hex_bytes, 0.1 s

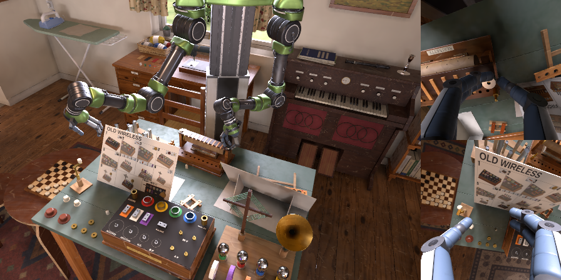R -497 774 962, 15 96 25, 99 -14 -6, 65, tips 0 -42 145, 12 40 146, -12 41 147. L 137 992 1150, -1 100 2, 71 2 -70, 15, tips 0 20 144, 12 -4 139, -12 -22 147. Base. Camera 1133, 2 64 77, 100 -3 0

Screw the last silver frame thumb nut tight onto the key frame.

80080080080080080079C800800800800800800800800800800800800800800800D248008008008007F1802800800800800800800
